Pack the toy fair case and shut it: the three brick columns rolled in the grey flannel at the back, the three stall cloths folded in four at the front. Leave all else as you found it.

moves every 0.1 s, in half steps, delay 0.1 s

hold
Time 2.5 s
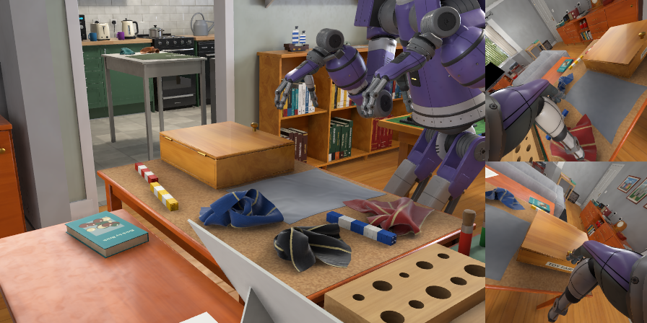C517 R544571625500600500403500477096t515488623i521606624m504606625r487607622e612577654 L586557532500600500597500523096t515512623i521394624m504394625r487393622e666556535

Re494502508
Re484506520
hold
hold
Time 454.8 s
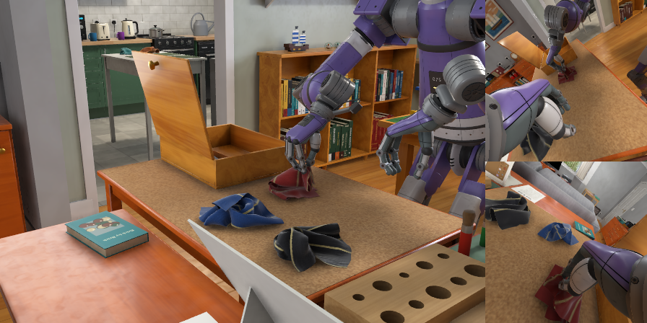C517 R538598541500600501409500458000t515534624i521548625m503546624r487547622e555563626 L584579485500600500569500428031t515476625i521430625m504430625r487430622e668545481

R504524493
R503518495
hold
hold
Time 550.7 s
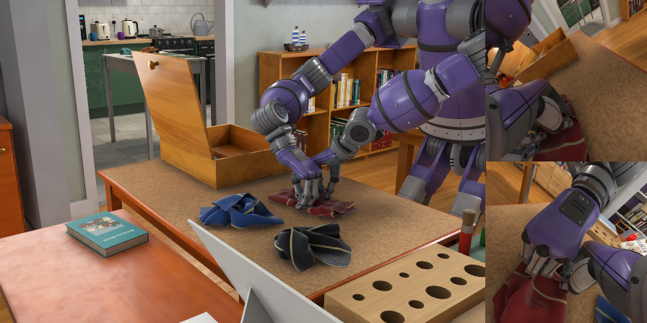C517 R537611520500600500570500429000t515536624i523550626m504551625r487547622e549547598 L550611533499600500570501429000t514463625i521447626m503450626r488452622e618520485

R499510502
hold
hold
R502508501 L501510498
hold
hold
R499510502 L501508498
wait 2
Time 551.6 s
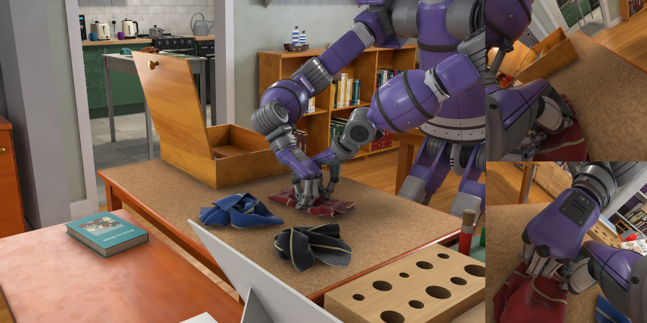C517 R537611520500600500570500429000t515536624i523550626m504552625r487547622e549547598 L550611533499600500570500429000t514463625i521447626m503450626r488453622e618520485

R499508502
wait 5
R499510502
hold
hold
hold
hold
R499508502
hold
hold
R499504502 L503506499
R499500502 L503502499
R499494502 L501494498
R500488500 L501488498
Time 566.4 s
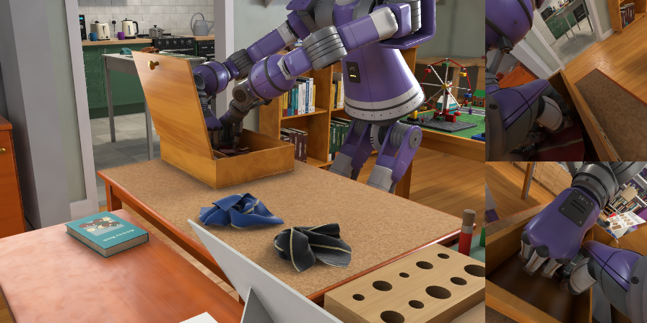C517 R476608625500600500556500417000t515537624i523550626m504552625r487547622e499549704 L492608636500600500556500417000t515463625i521447626m506449626r488453622e554524573

R497498505t501506497i499505500m500506499r500508500e496492507 L498500503t501494497i500498498m498495498r500492500
R497498505t501493500i499514501m500513500r499516500 L498500503t500507500i500489500m498488499r499480502
R497498505t501490500i500515499m500513500r500512500 L498498503t500511500i499488500m498486499r500485501
R499498504t501487501i500513499m500510501r501509500 L497498505t500514501i499489500m499488500r500490499
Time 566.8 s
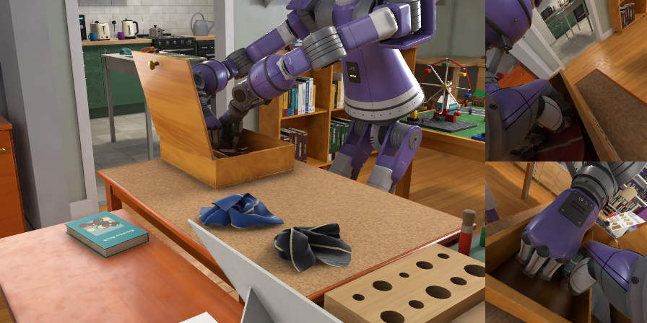C517 R476607626500600500556500417008t515536623i521559626m504560625r487558622e499548705 L492608637500600500556500417007t515463624i521440625m504441625r487440623e553525574

R498498503t500494500i500505499m500504500r501506500 L495498504t500507500i500496500m500495500
R498498503498500499500i500501500 L498498503501500498500t500502500
R497498505t500501500i500498500m500499500 L498496503
L498498503i500501500
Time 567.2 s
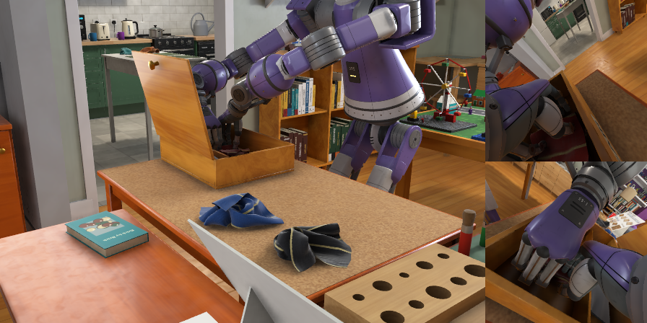C517 R475607627500600500556500417024t515527624i521567625m504566625r488566622e499547706 L491607638500600500556500417024t515473624i521434625m504434625r487434621e553525574

hold
R499500502 L499500502
hold
hold
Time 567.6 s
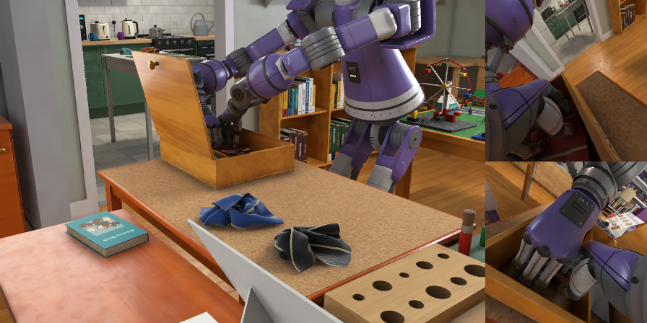C517 R475607628500600499556500417023t515528624i521565625m504566625r488567622e499547706 L491607638501600500556500417024t515473624i521434625m504434625r487434621e553525575

R500496500 L497496501
R499492502 L497492501
R498486503 L498486503499500502500
R498482503502498501500 L499482504
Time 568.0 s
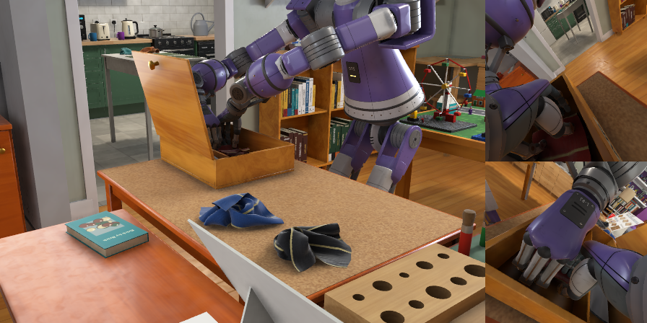C517 R475606628500600500556500417022t515528624i521565625m504566625r488567622e498547706 L490606638500600500556500417024t515473624i521434625m504434625r487434621e552524575

R499474502 L498472503
R500466500 L500466500e497470493
R499460497 L501462498e498466492
R501458498 L502458497e501468488
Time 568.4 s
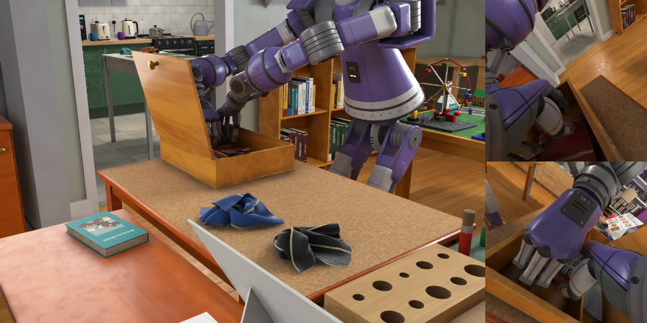C517 R474600628499600500557500418022t515528624i521565625m504566625r488567622e497544707 L490600639500600500556500417024t515473624i521434625m504434625r487434621e552518574

R502458497 L503456495e504470486
R502456497 L506456492e505470484
R501458498500502500500 L510458481500498500500
R502460501501504498500 L518460469
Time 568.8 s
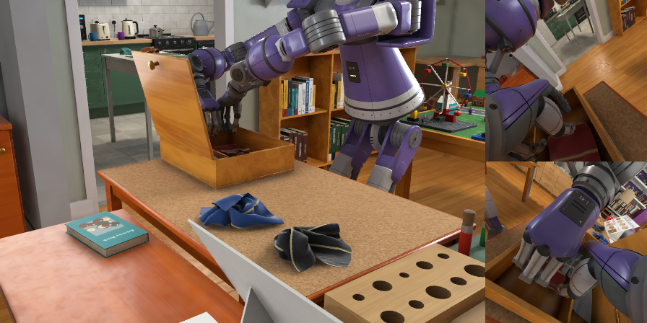C517 R475591627499600500556500417022t515528624i521565625m504566625r488567622e496541708 L491591637500600500556500417024t515473624i521434625m504434625r487434621e553512570

R497460501 L524460453500496500500
R498462499500504500500 L529462445500496500500
R499464502500504500500 L532464440501496498500e545468450
R499462502500504500500 L534462441501496498500
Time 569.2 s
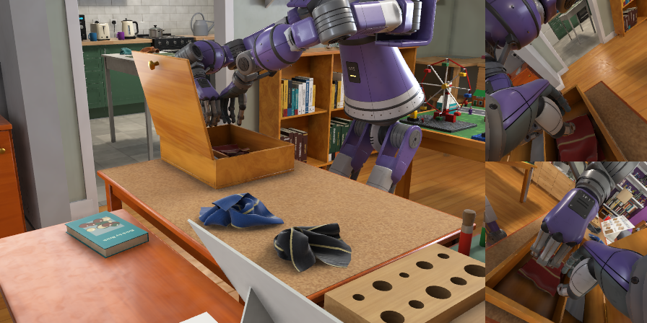C517 R475583628500600500554501416022t515528624i521565625m504566625r488567622e494539710 L496583627499600500558500419024t515473624i521434625m504434625r487434621e561505560

R499464502500506500500 L531464442500496500500
R499462502500506500500 L532462440500496500500
R499464502500504500500 L532464440499496497500
R499464502500504500500 L530464443499494497500
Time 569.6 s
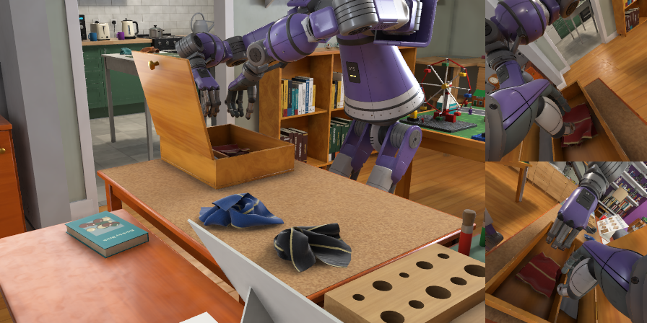C517 R474575628500600500551501414022t515528624i521565625m504566625r488567622e493536711 L503575615499600500561501421024t515473624i521434625m504434625r487434621e572501551

R499470502 L525472454e544480474
R499480502500502500500 L519480467500498500500
R499490502 L509488482
L503496492
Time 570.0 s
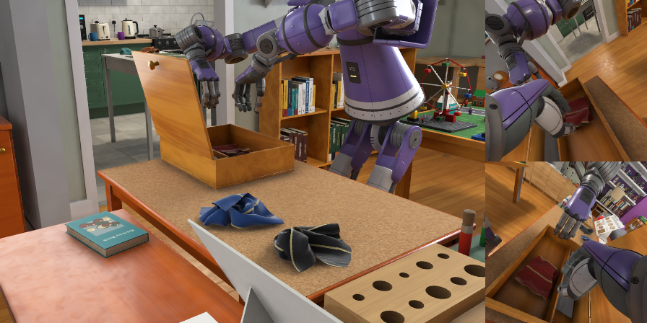C517 R474569628500600500549501413022t515528624i521565625m504566625r488567622e493534711 L508569606500600500563500422024t515473624i521434625m504434625r487434621e580498547

hold
R500500500
hold
B500502500
B500506500
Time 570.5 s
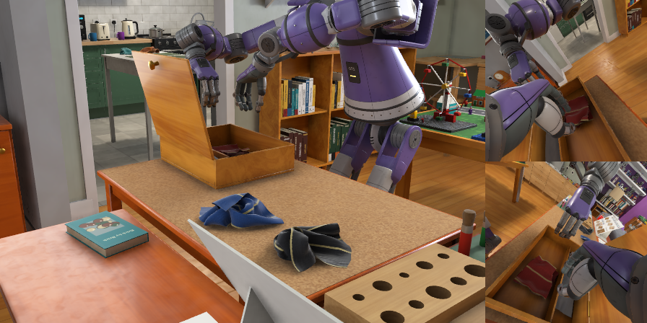C517 R474569628500600500549501413022t515528624i521565625m504566625r488567622e493534711 L508569606500600500563500422024t515473624i521434625m504434625r487434621e580498546

B501510500
B501514500
B501517501
B501521501
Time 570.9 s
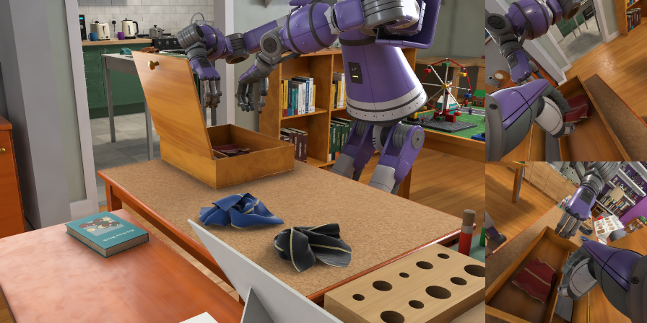C517 R476569625500600500549500413022t515528624i521565625m504566625r488567622e496534706 L510569602500600500563500422024t515473624i521434625m504434625r487434621e583498542

B502524501
B502528500
B502531500
B502534501
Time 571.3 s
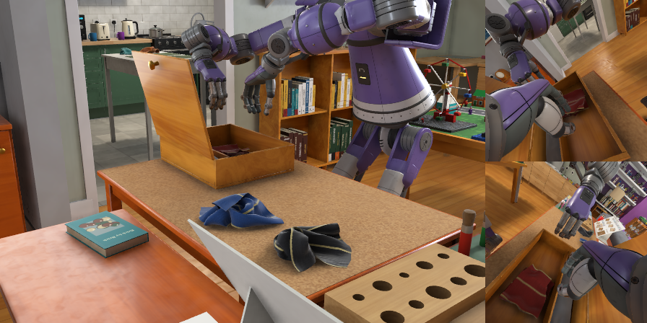C517 R482569615500600500549500413022t515528624i521565625m504566625r488567622e501534697 L515569593500600500563500422024t515473624i521434625m504434625r487434621e588498532

B502535501
B502537501
B503539501
B503540501
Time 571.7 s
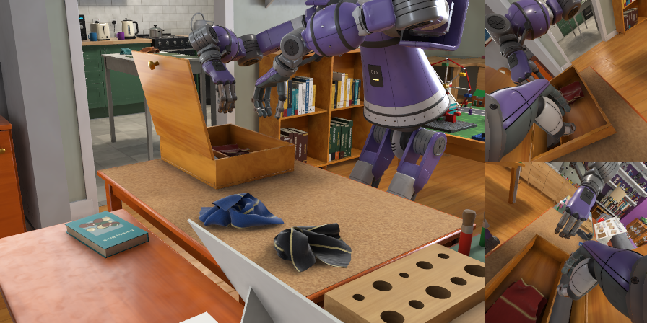C517 R489569602500600500550501413022t515528624i521565625m504566625r488567622e508534683 L523569580500600500563500422024t515473624i521434625m504434625r487434621e596498519

B503541501
B502541501
B502541501
B502540501
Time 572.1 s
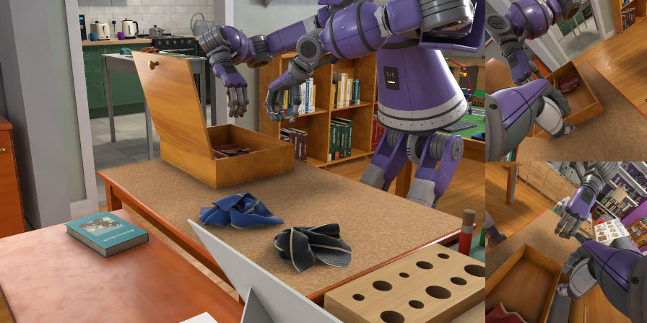C517 R498569587500600500550501413022t515528624i521565625m504566625r488567622e517534668 L532569565500600500563500423024t515473624i521434625m504434625r487434621e605498504

B503539501
B503537500
B503536500
B502534501
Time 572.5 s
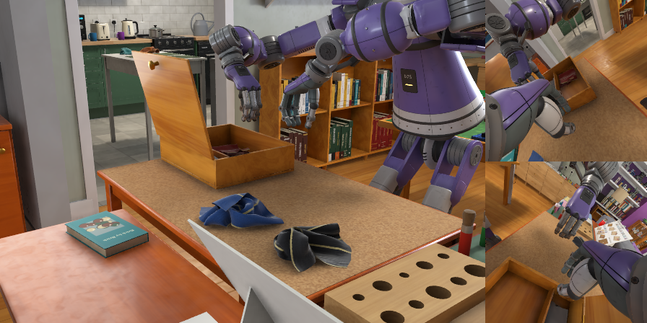C517 R506569573500600500550501413022t515528624i521565625m504566625r488567622e524534654 L540569551500600500563500423024t515473624i521434625m504434625r487434621e613498491

B502531501
B502528501
B501525500
B501522500
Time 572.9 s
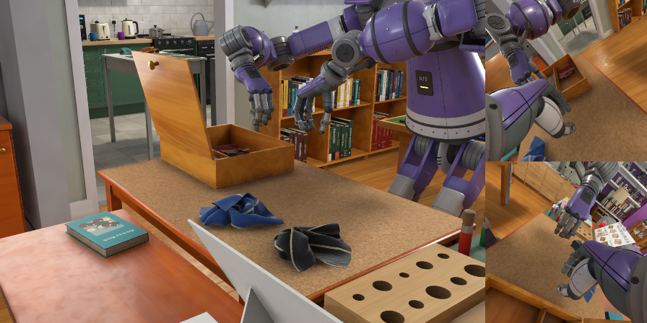C517 R512569562500600500550501414022t515528624i521565625m504566625r488567622e530534644 L546569540500600500564500423024t515473624i521434625m504434625r487434621e619498480

B501518500
B501514501
B501510501
B501507500
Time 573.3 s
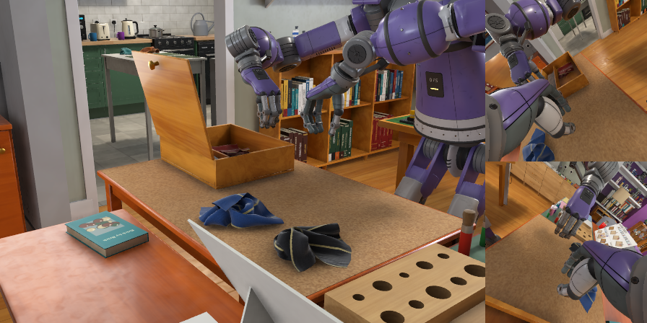C517 R516569555500600500550501414022t515528624i521565625m504566625r488567622e534534638 L550569533500600500564500423024t515473624i521434625m504434625r487434621e623498475

hold
hold
hold
hold
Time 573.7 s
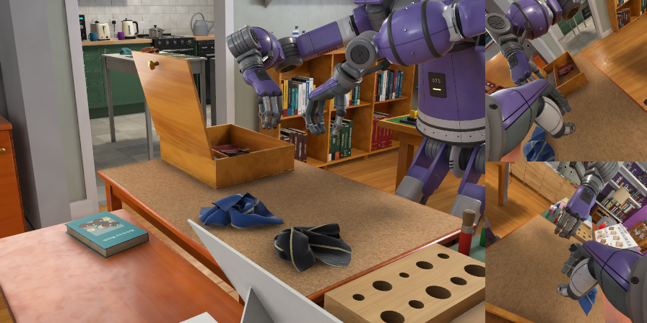C517 R516569554500600500550501414022t515528624i521565625m504566625r488567622e534534638 L550569532500600500564500423024t515473624i521434625m504434625r487434621e623498474

L501500503
L502500508504500501500
L500500517507500500500e502520497
L501498527512500501500e502532497
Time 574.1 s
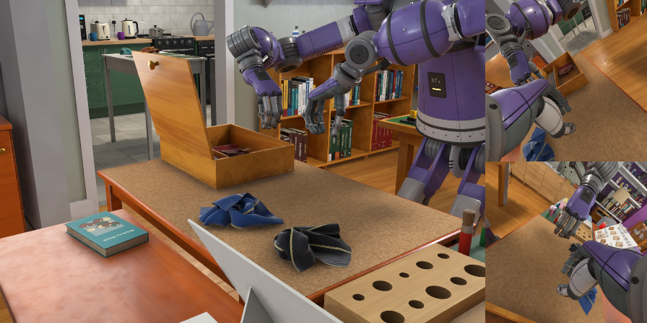C517 R516569554500600500550501414022t515528624i521565625m504566625r488567622e534534638 L551569534500600502564502423024t515473624i521434625m504434625r487434621e623500474

L500496532516500501500e501540498
L501494537519500501500e508548496
L502494540521500502500e509556497
L502490543525498502500e513564499
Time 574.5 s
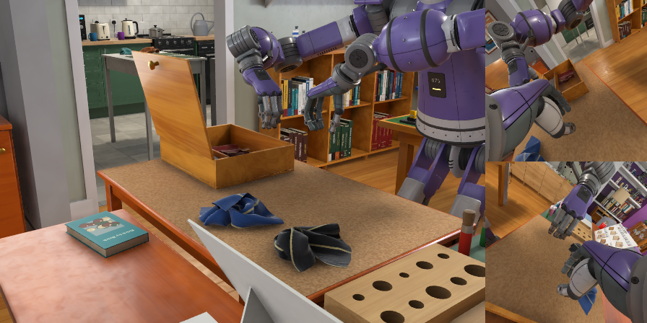C517 R516569555500600500550501414022t515528624i521565625m504566625r488567622e534534638 L551568541499599513564510424024t515473624i521434625m504434625r487434621e624509473

L501486537527496504500e517570500
L500484532529492503500e523576501
L501482523531490504500e531580504
L503478514532488502500e538582509
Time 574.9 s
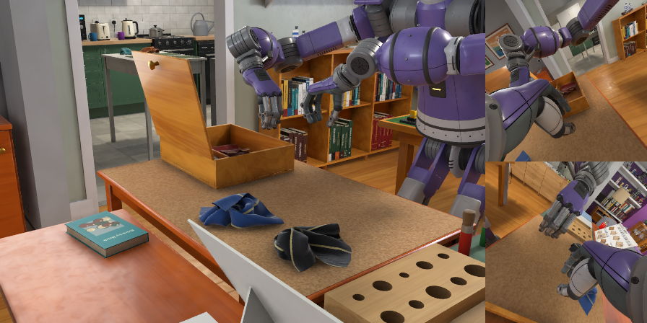C517 R516569555500600500550501414022t515528624i521565625m504566625r488567622e534534638 L551565549496595532566526430024t515473624i521434625m504434625r487434621e628524474

L503482502532486502500e543584512
L502484489530482501500e550582515
L505490475528478502500e558578518
L507494461526476501500e563574521
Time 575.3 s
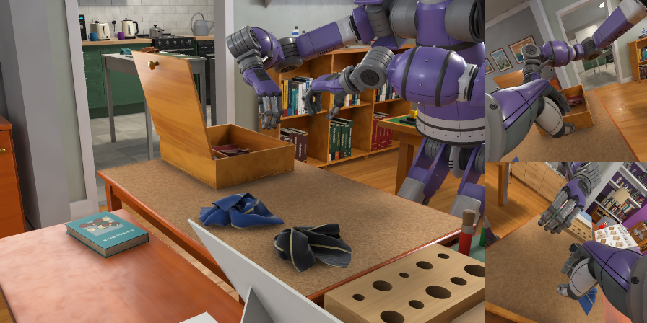C517 R516569554500600500550500414022t515528624i521565625m504566625r488567622e534534638 L551561550490586551573541445024t515473624i521434625m504434625r487434621e638540476

L512502447526472498500e571570524
L517506439522470496500e576562527
L523514431519470496500e579554529
L528522427516470494500e578546531
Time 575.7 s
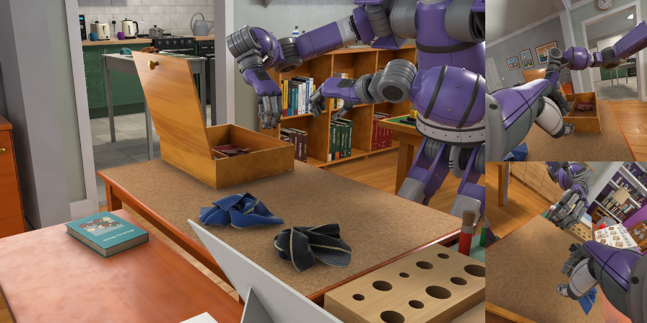C517 R516569554500600500550500414022t515528624i521565625m504566625r488567622e534534638 L554561539480576561582547468024t515473624i521434625m504434625r487434621e654553482

L534528424513470492500e578536531
L541532422508470491500e578528531
L544532424506472492500e575520529
L547534428504472491500e570514528
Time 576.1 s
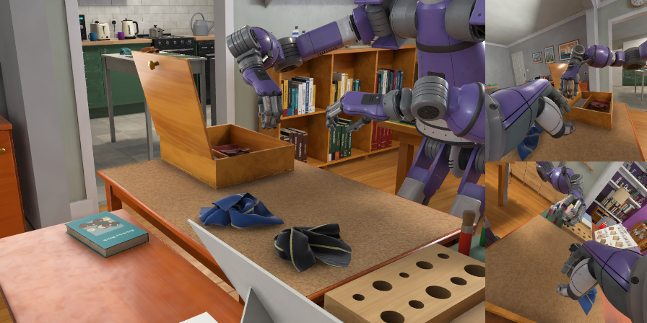C517 R516569554500600500550500414022t515528624i521565625m504566625r488567622e534534638 L561566523470573562589545490024t515473624i521434625m504434625r487434621e670560488

L549530434502476489500e565508525
L549528439502478489500e559502523
L547526445500480490500e553500521
L544524453500484490500e545496519
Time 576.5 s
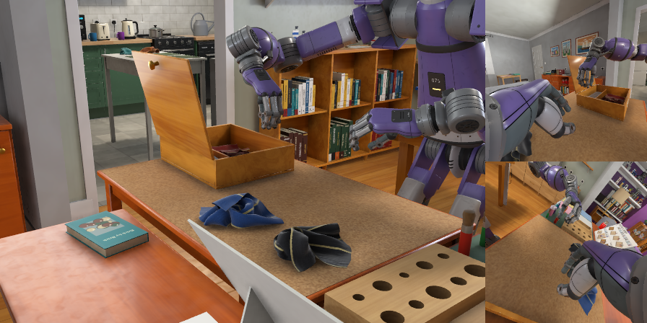C517 R516569555500600500550500414022t515528624i521565625m504566625r488567622e534534638 L571572509465573558592538507024t515473624i521434625m504434625r487434621e683561493

L537520463498486492500e537496513
L531514468498490492500e529494510
L525510478499492494500e522496507
L516506484
